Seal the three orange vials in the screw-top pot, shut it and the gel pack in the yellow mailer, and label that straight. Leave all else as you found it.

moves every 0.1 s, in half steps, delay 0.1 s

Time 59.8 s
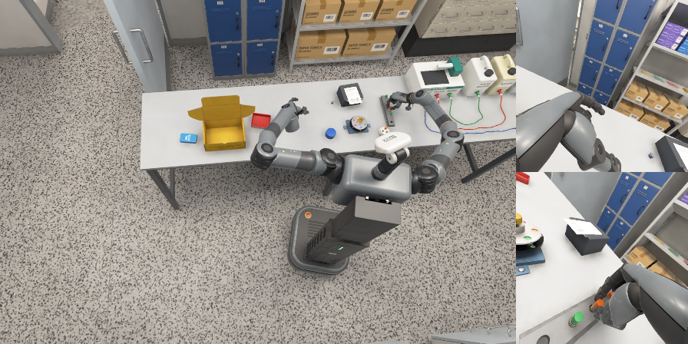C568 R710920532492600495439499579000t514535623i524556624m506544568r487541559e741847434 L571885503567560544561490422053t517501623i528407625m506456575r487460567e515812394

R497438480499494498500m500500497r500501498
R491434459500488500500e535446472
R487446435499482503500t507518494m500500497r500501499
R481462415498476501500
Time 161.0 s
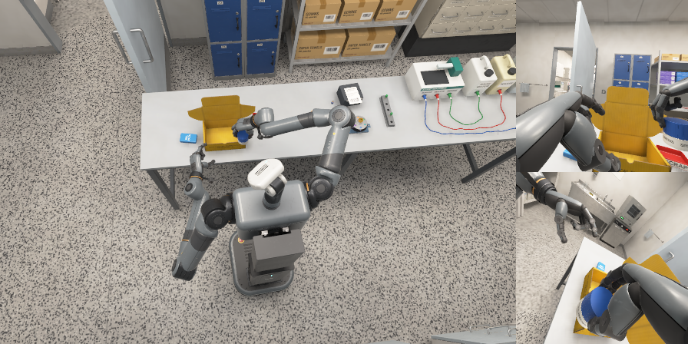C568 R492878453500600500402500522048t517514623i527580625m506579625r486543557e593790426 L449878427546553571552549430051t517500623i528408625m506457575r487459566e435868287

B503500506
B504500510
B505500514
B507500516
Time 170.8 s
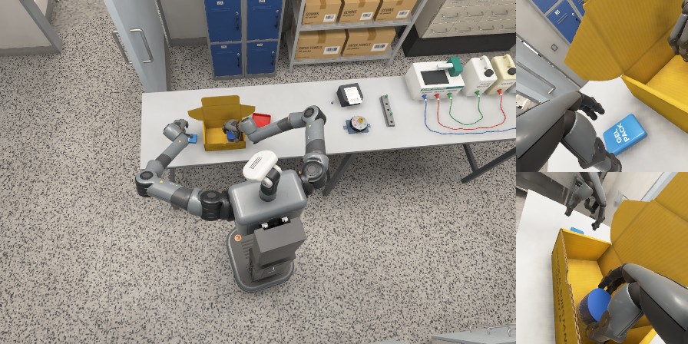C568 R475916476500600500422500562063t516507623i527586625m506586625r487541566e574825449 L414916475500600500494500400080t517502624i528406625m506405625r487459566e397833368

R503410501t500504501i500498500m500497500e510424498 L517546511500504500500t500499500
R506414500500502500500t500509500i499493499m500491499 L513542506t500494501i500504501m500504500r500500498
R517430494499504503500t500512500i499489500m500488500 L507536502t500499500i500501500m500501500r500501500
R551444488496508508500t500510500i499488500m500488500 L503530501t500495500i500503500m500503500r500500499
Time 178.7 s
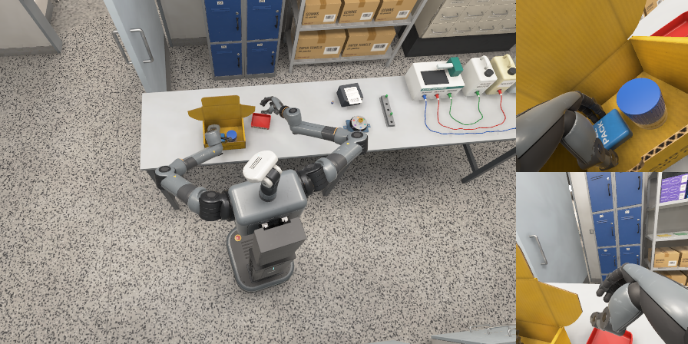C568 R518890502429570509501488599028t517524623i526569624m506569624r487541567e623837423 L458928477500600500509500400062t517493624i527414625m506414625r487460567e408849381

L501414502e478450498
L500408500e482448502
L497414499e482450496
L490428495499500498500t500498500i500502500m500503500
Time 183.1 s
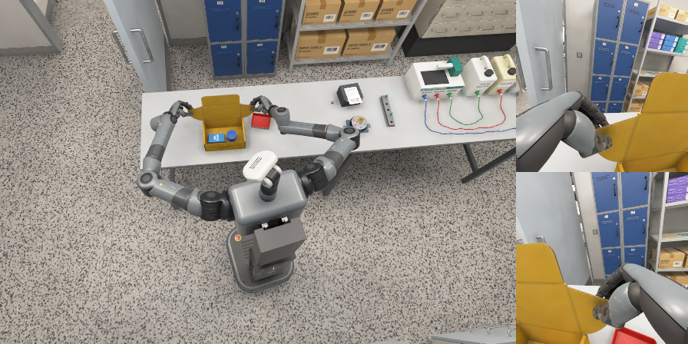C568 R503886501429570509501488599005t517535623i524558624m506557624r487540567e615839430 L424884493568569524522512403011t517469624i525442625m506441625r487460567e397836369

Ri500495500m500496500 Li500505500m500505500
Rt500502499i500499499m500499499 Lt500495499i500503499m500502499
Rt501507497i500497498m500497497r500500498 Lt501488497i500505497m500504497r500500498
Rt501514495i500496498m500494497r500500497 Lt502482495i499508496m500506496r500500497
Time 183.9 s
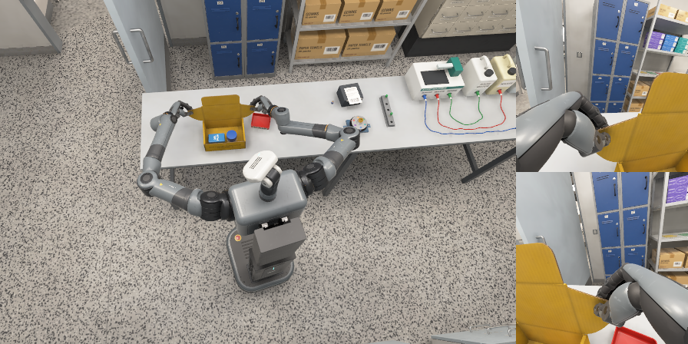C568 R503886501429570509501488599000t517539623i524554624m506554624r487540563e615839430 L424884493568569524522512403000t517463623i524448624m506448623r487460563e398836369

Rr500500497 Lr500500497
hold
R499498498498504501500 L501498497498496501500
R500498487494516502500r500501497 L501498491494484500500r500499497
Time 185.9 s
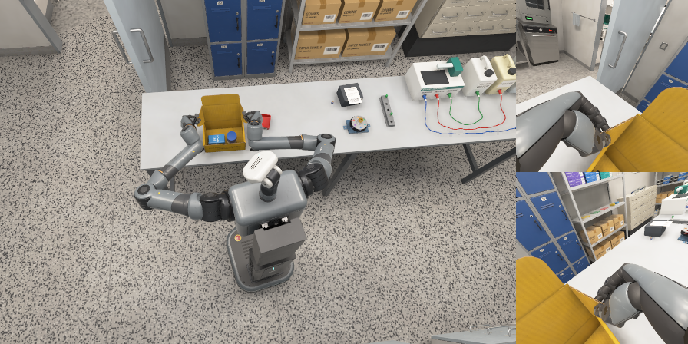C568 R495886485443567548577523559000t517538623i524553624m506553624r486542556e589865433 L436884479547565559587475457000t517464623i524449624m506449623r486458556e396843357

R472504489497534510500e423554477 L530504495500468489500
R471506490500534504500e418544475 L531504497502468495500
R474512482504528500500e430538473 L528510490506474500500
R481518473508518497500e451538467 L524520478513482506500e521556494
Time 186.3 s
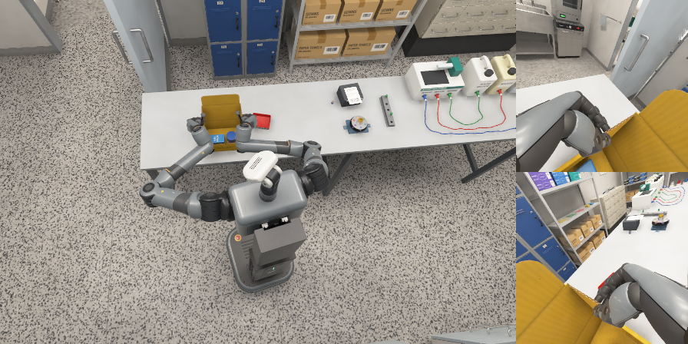C568 R490887483454565561589526539000t517537623i524553624m506554624r486542556e573875428 L441885478535562570593472477000t517465623i524448624m506448623r486458556e399849362

R490528467510508498500e475538462 L519528470517490506500e522568468
R496534465511502500500t504516495i500495499r500501500e495538457 L514536467520498503500e521564452
R498540467511498502500e506538453 L510540469522502502500e521558441
R500544472510496505500e514536450 L509546471523504500500e523556436
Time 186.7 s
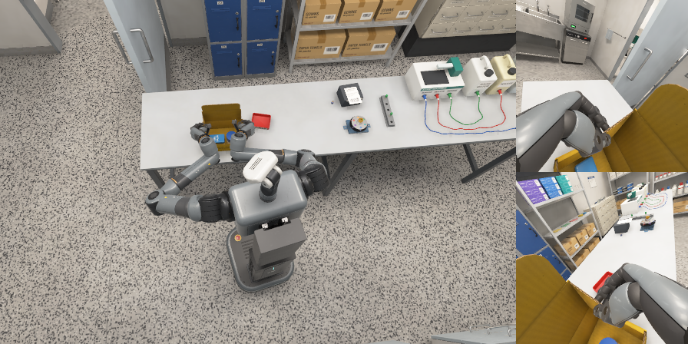C568 R490892475458559569590521537000t517537623i524554624m506554624r486543556e570882419 L442890471529552581595479479000t517464623i524448624m506448623r486458556e403862352

R502546476510494505500e520534450 L506550476521506499500e528552436
R503550480510494505500e520530450 L506554481521508499500e533552439
R503552484510494505500e519528453 L505554485522508501500e540552441
R501552487510494505500e519524454 L506554487522508501500e560564437
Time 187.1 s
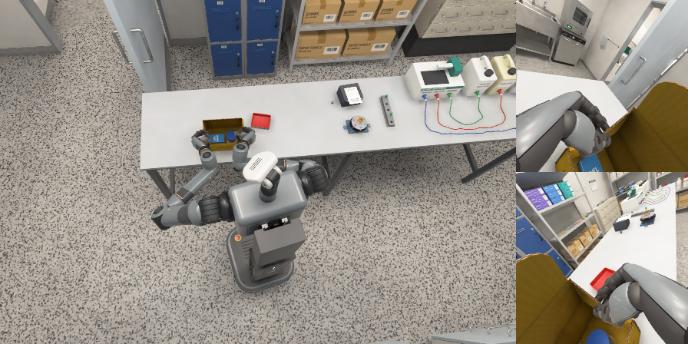C568 R491900470454552572589521541000t518537624i524554625m506554625r486543556e574889409 L442899466532537587595484472000t517464623i524448624m506448623r486458556e410873339

R499538492508494504500e514516467 L503542490515506499500e560556448
R499520496 L502524495
hold
L501508502
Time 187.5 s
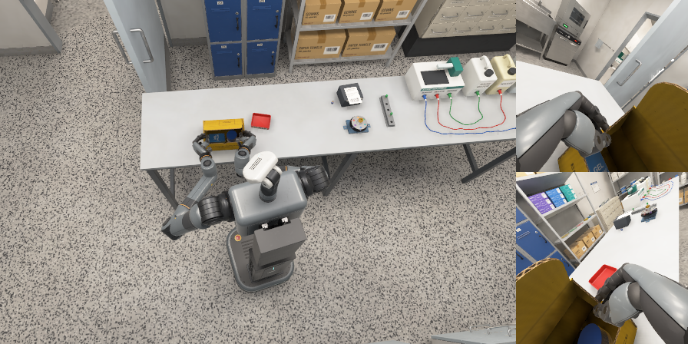C568 R491905469453548574588520543001t517537624i524554625m506554625r486543556e576891405 L443903465533530589594486470001t517465623i524447624m506447624r486458556e417880332

Rt502515495m500492496
Rt501507498i500497499m500496498
Rt500499500i500501500m500501500
hold
Rt500498500i500502500m500502500
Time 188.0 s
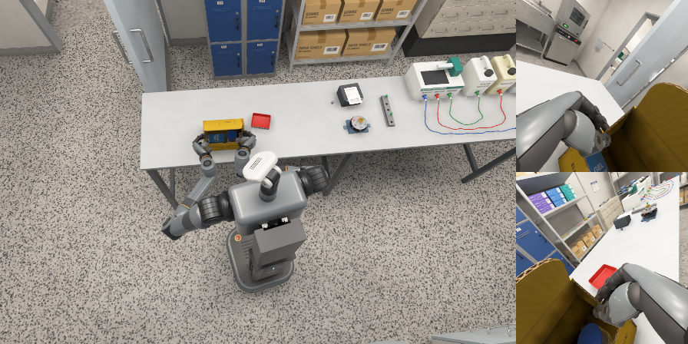C568 R491905469452548573588520543003t517535624i524556625m506555625r486543556e576891405 L442903464533530589594486470001t517465623i524447624m506447624r486458556e417880332

Rt500498500i500502500m500502500
Rt500497500i500503500m500504500
Rt500493500i501509500m500510500r500498504
Rt500495500i501510500m500508500r500499505
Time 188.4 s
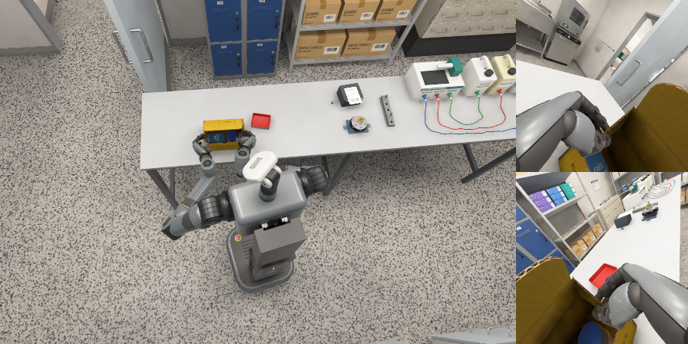C568 R491905469452549573587521544009t517533624i525559625m506558625r486543557e576891405 L442903465533530589594486470001t517464623i524447624m506447624r486458556e417880332

Ri501509499r500499505
Rr500499505
Ri500499500r500499505
Rr500499504
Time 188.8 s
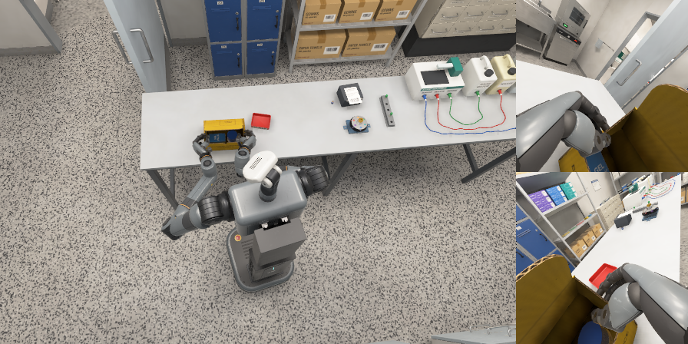C568 R491905469452549573587521544021t517529624i525568624m506566625r487541564e576891405 L442903465533530589594486470000t517464623i524448624m506447624r486458556e417880332

R502496495e500504489
R508490486i500498500e500512472
R516482475m500499499e506516457
R524476468t500499500m500500499r500500501e510516452
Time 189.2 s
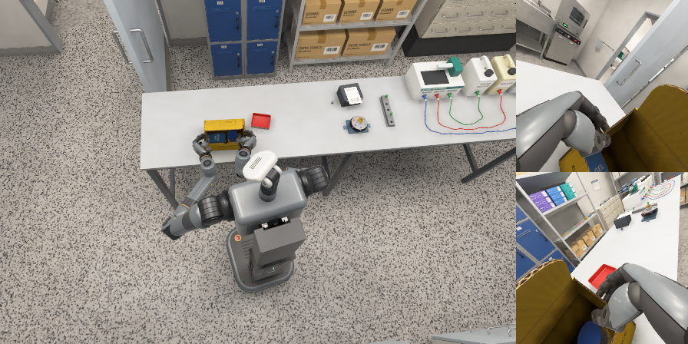C568 R493903466452549573587521544020t517529624i525565625m506565625r487541566e577893399 L443903465534530589594485470000t517464623i524448624m506447624r486458556e417880332

R529472464t500494500i501506500m500506500e512516445
R531470463t500488500i501511500m500512500e510516435
R507464455502496493500t500487499i501513500m500513500e487516436
R473456444501494487500t500491500
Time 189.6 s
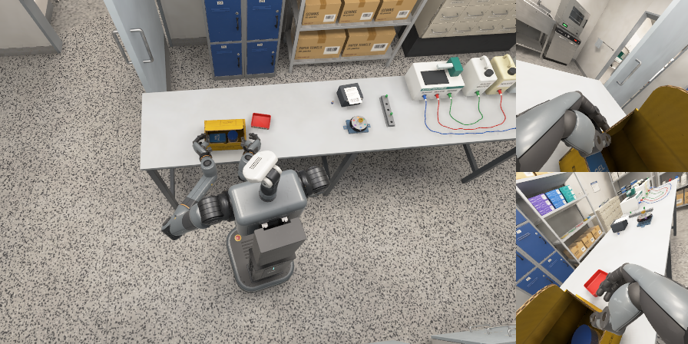C568 R498898459452549572587520544035t517521624i526572625m506573624r487541567e579895390 L443903465534530589594485469000t517464623i524448624m506447624r486458556e417880332

R446450439503490484500t500495500m500504500
R434444441502488482500
R433438450501486478500e427490527 Lt501486495i499506498m500506497
R432432461501484474500e424482543
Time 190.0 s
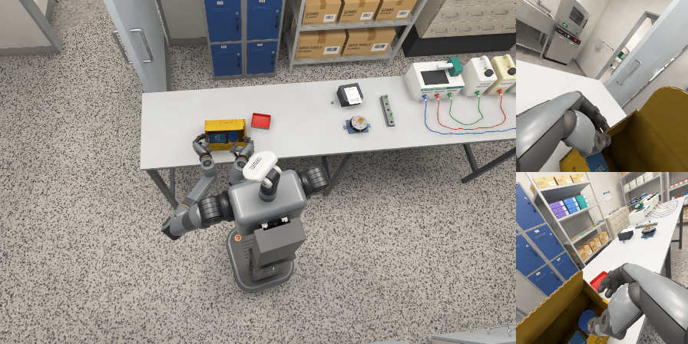C568 R484885445453556569585507553048t517514624i526579625m506579624r487541567e564896388 L443903465534530589594485469000t517464623i524448624m506447624r486458556e417880332

R435430475500480472500e425476551
R441430490500478472500
R446434505500478472500
R454436519500478472500
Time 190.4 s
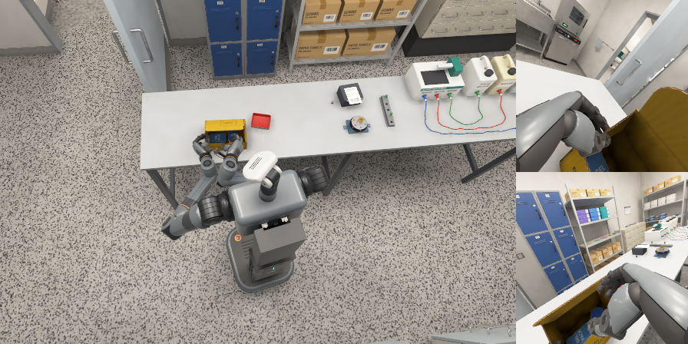C568 R471870441456565562575489565048t517514624i526579625m506579624r487541567e548890397 L443903465534530589594485469000t516464623i524448624m506447624r486458556e417880332

R462444531498478473500 L501504502
R470452539498476473500e472468546
R476460545499476475500e487464558
R484468549501476474500e501464566
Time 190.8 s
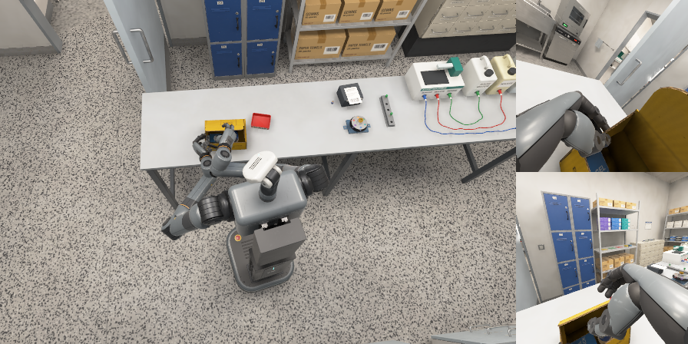C568 R465860448460574555562477575048t517514624i526579625m506579624r487541567e541885404 L443903465534530589594485469000t516464623i524448624m506447624r486458556e417880332

R490476548499474475500e509468559
R494482547499474475500e513474546
R495488544499474475500e518476542 L501504502500500500500
R498494541499476475500e522476543
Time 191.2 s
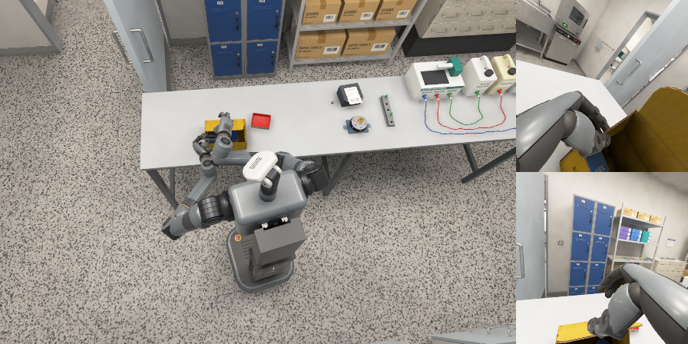C568 R463856459467582546538467586048t517514624i526579625m506579624r487541567e543876419 L443903465533530589594486470000t516464623i524448624m506447624r486458556e418880332

R499500539500476477500
R501504536500474477500
R503510531500474477500
R505514526500474477500
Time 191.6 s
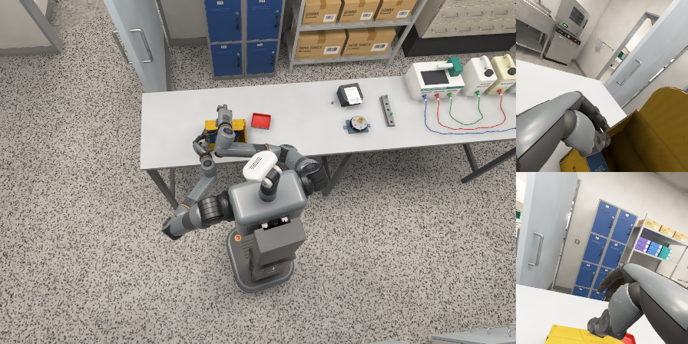C568 R463857466474588540514462591048t517514624i526579625m506579624r487541567e548873425 L443904465533530589594486470000t516464623i524448624m506447624r486458556e418880332

R504518522500474477500
R502520518500472477500
R503522514500472477500 Lt503485495
R504522511501474478500
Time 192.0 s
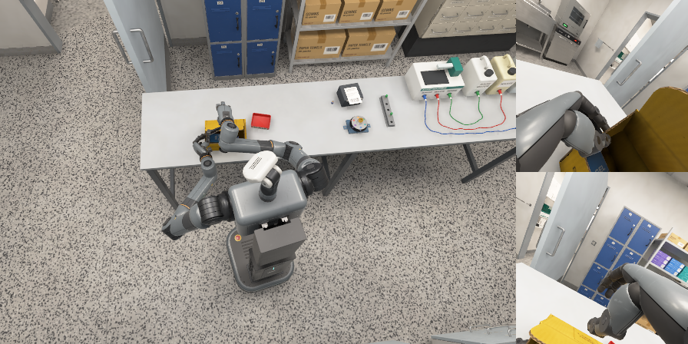C568 R464861470483592536488462592048t517514624i526579625m506579624r487541567e554872428 L443904465533530589594486470000t516464623i524448624m506447624r486458556e418880332

R503520509501478480500e518502504
R502518506501482485500
R501512504499488492500
hold
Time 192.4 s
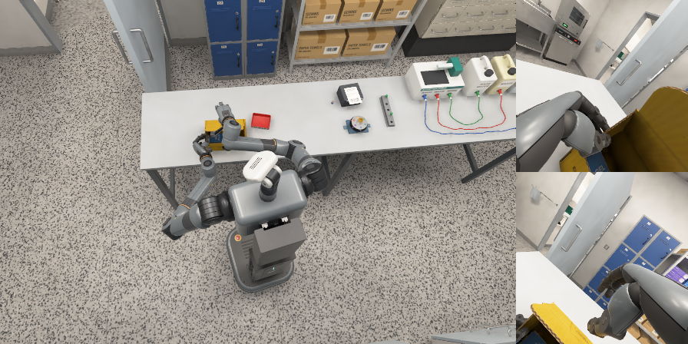C568 R464865471489593534472464589048t517514624i526579625m506579624r487541567e557872429 L443904465533530589594486470000t517464623i524448624m506447624r486458556e418880332

hold
R501502497500500500500
R508512486500502500500
R516522473500506500500
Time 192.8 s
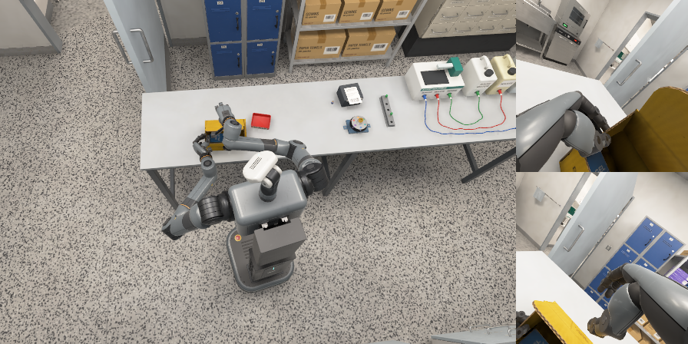C568 R465865471489593534471464589048t517514624i526579625m506579624r487541567e557872429 L443904465533530589594486470000t517464623i524448624m506447624r486458556e418880332

R514528469504506500500
R508528469507502502500
R502528471510500503500
R503532473512500504500
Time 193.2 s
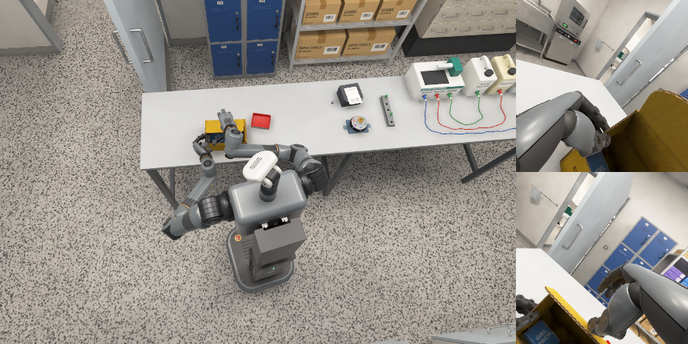C568 R467871464489592538474461588047t517515624i526579625m506579624r487541567e560876426 L443904465533530589594486470000t516464623i524448624m506447624r486458556e418880332

R502536478512500504500
R502540482514500503500t500497500
R501544487514500503500t500495500e525508493
R501546491514500503500t500494500e526506495
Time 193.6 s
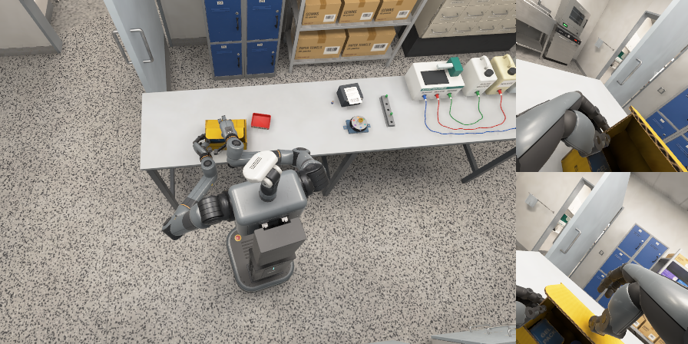C568 R467879460486587548476450583044t517518623i526579625m506579624r487541567e566879423 L443904465533530589594485470000t516464623i524448624m506447624r486458556e418881333

R501544497514500503500e523506494
R501542502514500503500t500493500e519506495
R501528502
R501514502t500493501
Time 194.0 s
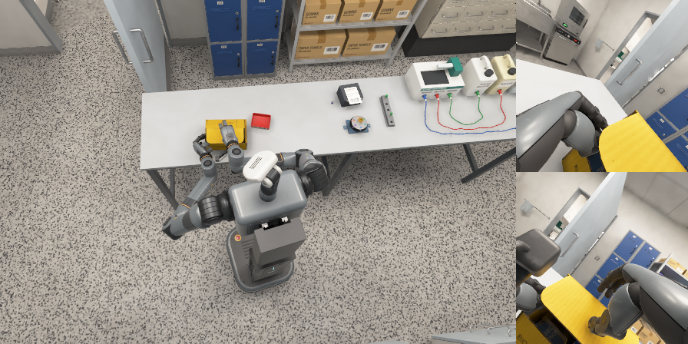C568 R467885460484582556477442578047t517516623i526579625m506579624r487541567e569880422 L443904465533530589594486470000t516464623i524449624m506447624r486458556e418881333

Rt500494501
R501504502502500499500 L499498498t504485495i500505499
hold
hold
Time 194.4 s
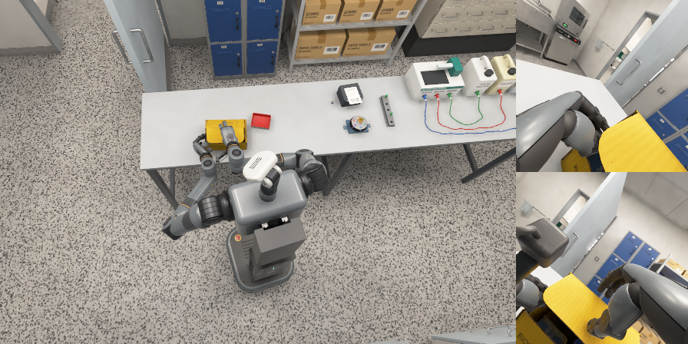C568 R467886460484581556477442578050t517513624i526579625m506579624r487541567e569880422 L443904465533530589594486470000t516464623i524449624m506447624r486458556e418881333

R501502502500500500500 Lt503488496i500503498m500505497
Rt500498500 Lt501496499i500501499m500502499
Lt500501500i500499500m500499500
Rt500499500 Lt500501500i500499500m500498500
